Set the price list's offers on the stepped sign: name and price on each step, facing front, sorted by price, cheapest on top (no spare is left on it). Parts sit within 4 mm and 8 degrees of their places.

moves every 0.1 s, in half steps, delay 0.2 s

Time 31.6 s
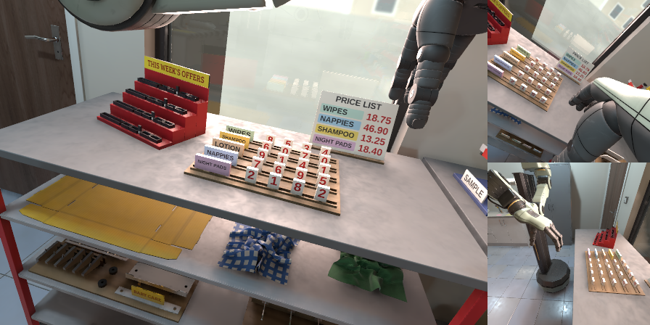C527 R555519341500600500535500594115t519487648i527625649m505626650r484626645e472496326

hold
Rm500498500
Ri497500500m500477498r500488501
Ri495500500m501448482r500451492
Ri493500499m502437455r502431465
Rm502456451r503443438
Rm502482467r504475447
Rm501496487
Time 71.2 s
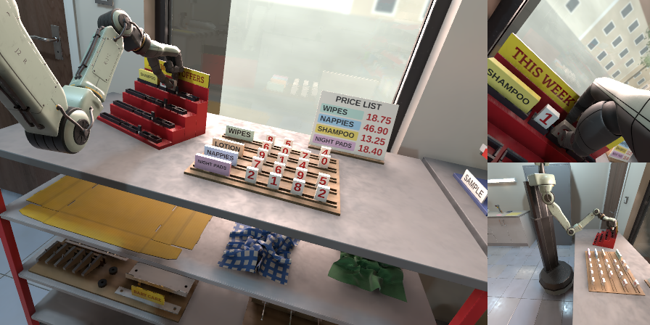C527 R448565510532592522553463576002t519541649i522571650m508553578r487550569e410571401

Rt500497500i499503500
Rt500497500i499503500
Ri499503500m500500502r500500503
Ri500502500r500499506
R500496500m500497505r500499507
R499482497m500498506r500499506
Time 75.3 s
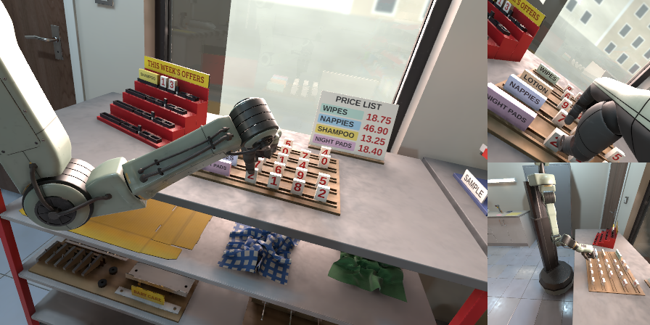C527 R519588418510594533527466590011t519535649i521578650m508552589r487549580e434580356

R500514500i500495500
Rt500504500i500494500
Rt500504500i500494500
R500500500t500504500i501494500
Rt500501500i500498500
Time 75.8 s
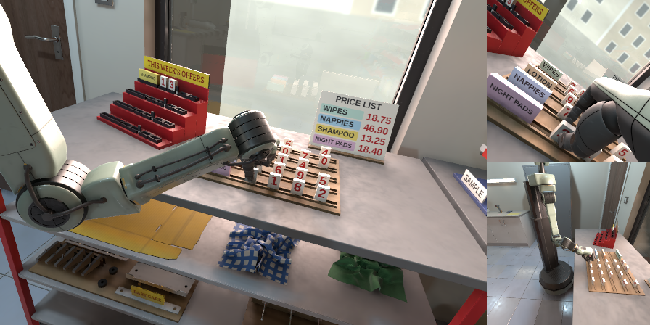C527 R519592418510594533527466590003t519540649i521572651m508552590r487549580e432581355

R500498500t501504499i501495498m500500499r500500499
R499484502t501506498i501493497m500500496r500500496
R498466504
R491446511500502500500t500508498i501493499m500500496r500500496
R482434523500504500500i501494499m500500496r500500497
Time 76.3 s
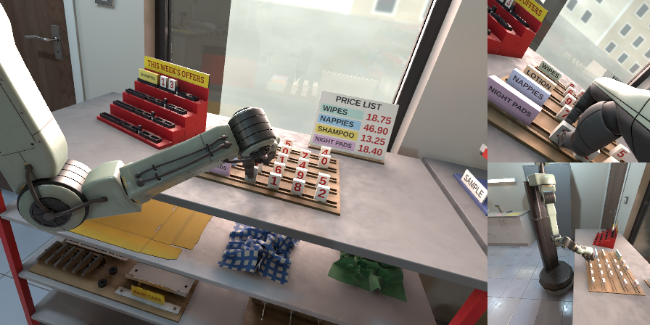C527 R519590418510594533527466590001t520541649i522568650m508552587r487549577e433581355

R470426542500506500500t501508498m500500496r500500497
R459428557500508500500m500500496r500501497
R449436568499508502500
R444446572500508500500m500500497r500501497
R443454576502510501500
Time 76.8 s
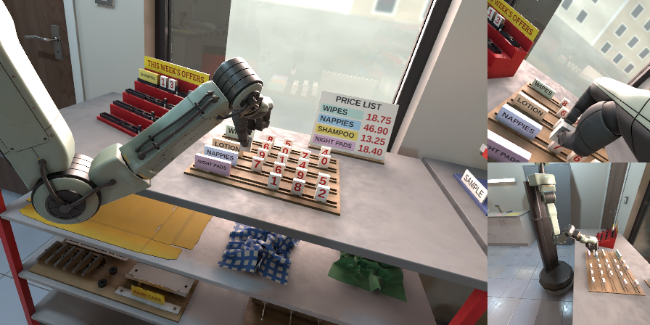C527 R511572429512594532532466589000t519541649i522568651m508553581r487549572e435580359

R441460580502512501500
R439464581500512500500
R438468583500510500500
R438474583502510501500
R438478583502512501500
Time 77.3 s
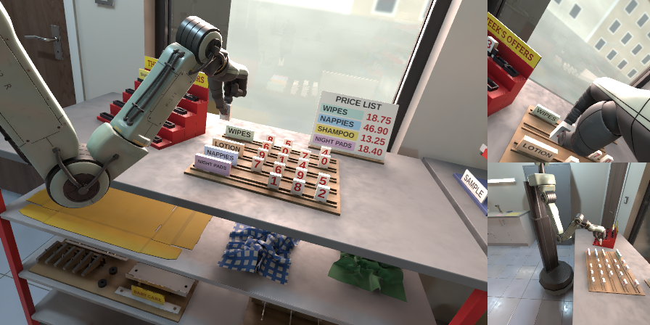C527 R495560451514594530541467585000t519541649i522568651m508553579r487550570e433579369

R436478582501512498500
R435480584501510498500
R435486584502510501500
R437492585502510501500
R437498585500508500500
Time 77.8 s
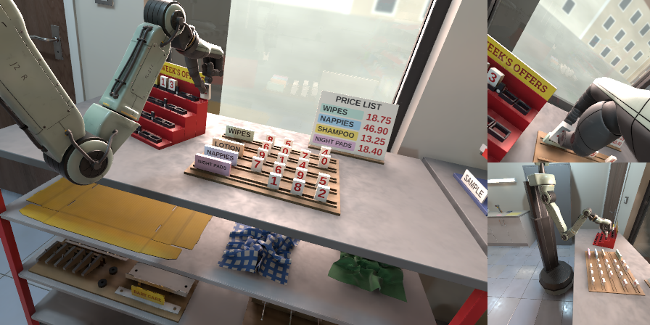C527 R478554474518594528550466580000t519541649i522568651m508553579r487550570e428576383

R438502583500508500500
R446506573500506500500
R453508561502504501500
R467506545502504501500
R477504530
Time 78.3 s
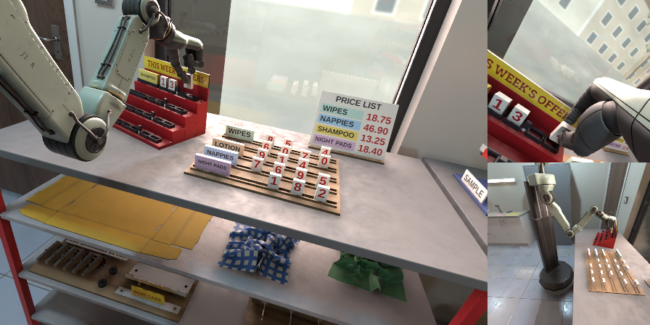C527 R463555496519594527556467576000t519541649i522568651m508553579r487550570e420572397

R489502515
hold
Rt503508498m500501499r500501500
R501500498
R500502500
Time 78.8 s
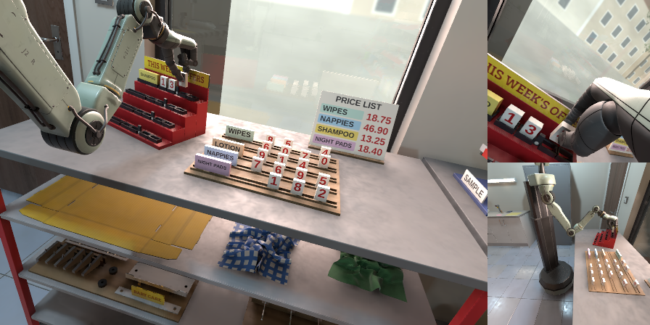C527 R458556502519594527558467575000t519541649i522568651m508553578r487550570e418570401

R502518501504502500500
R504532502506504500500
R503532499
R502526501
R502522501
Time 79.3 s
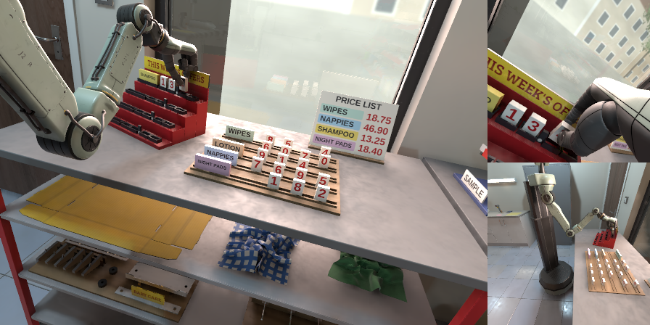C527 R459560502520594529559465573001t520541649i522568651m508554578r487551569e417572398

R501518503
R499512502
R500504500
hold
hold
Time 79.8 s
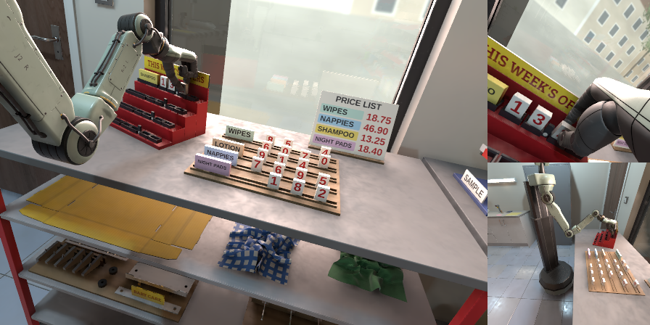C527 R459565503520594529559465573001t520541649i522568651m508554578r487551569e416574395

Rt500504499i500497499
Rt500499500i500499500
Ri500501500
Rt500499500
Rt500499500i500501500
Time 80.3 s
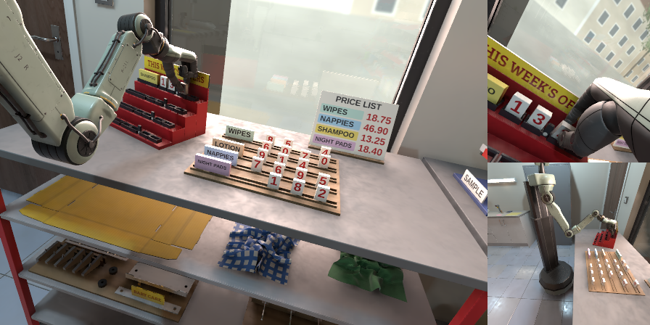C527 R459565502520594529559465573002t520540649i522569651m508554578r487551569e416574395

Rt500499500i500501500
Rt500495500i499505500m500500501
Ri499506500m500499506r500498505
Rt500498500m500500505r500498507
Rt500501500m500501505r500498507
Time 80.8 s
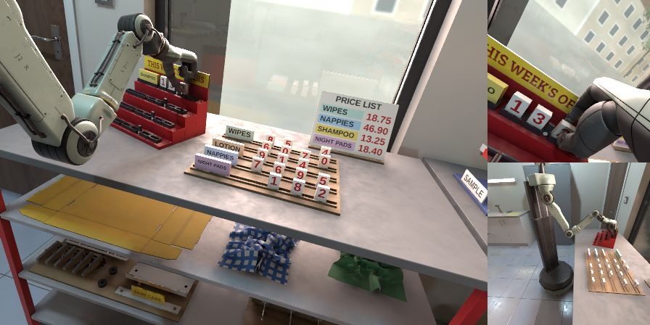C527 R459565502520594529559465573008t520536649i521572651m508554579r487551570e416574395

R499490497t500502500i500501500m500501504r500499505
R500474496r500500503
R503456488500498500500m500500502
R509440471500496500500m500500502r500500501
R523434455500496500500t500498500i500502500
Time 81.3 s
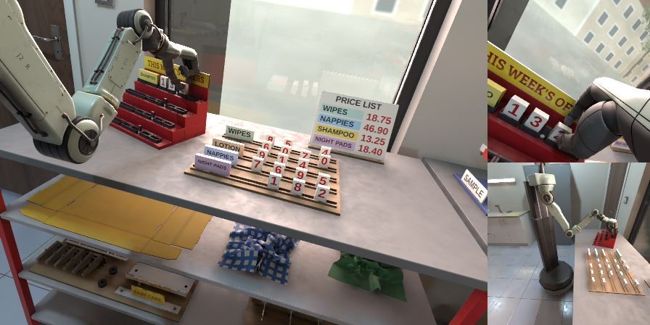C527 R459562502520593529559465573009t520537649i521575651m508554586r487548579e416573396

R539442442498494499500m500499502
R561460436498492499500
R580482437500490500500i499501500m500499501
R594502445499488502500
R600516457497488501500
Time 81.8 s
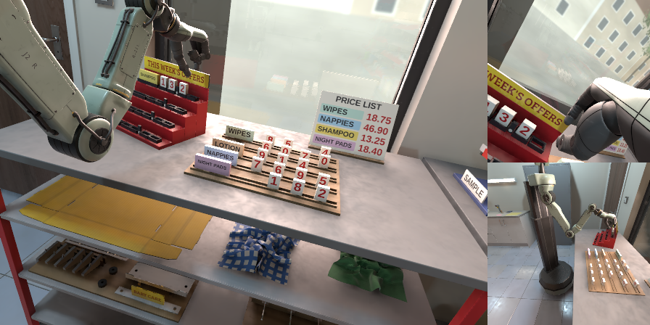C527 R470547488519593531554464576011t520535649i521577651m508553589r487548580e423572396

R601526470498490499500
R599536480498488499500
R599542486500488500500
R601544490501488498500
R600546493501488498500
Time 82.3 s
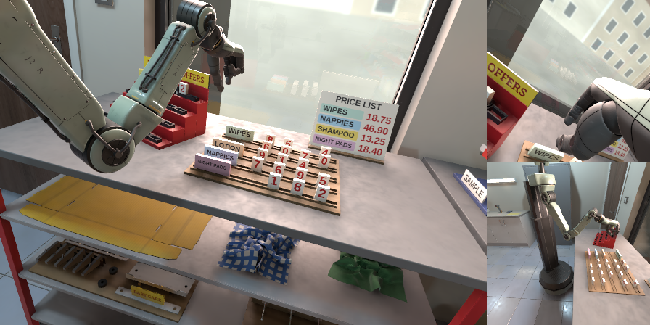C527 R496554478515594531544466583011t520535649i520577651m508553589r487548580e437571389

R598550497501490498500
R597552501501490498500
R594552502498490499500
R592550501499490497500
R590550502501490498500
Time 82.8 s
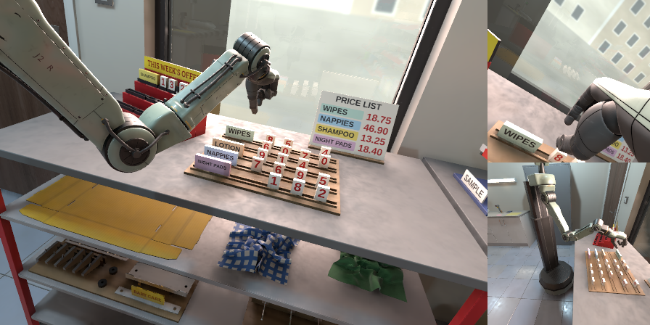C527 R524567476511594532535466587011t520535649i520577651m508553589r487548580e450567385

R585548504501492498500
R576544503501494498500
R564538502
R546526504499498497500
R527516502
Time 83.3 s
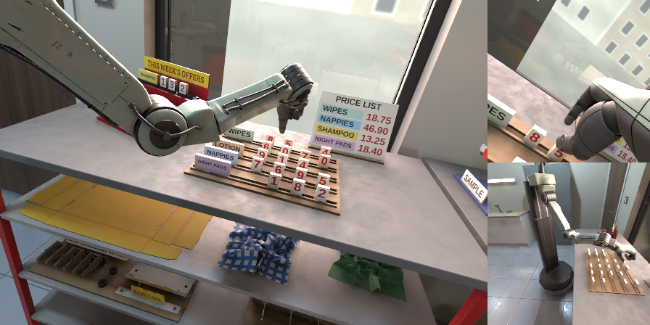C527 R547580476509594533527466590011t520535649i520577651m508553589r487548580e465556386

R510508502
hold
hold
hold
hold
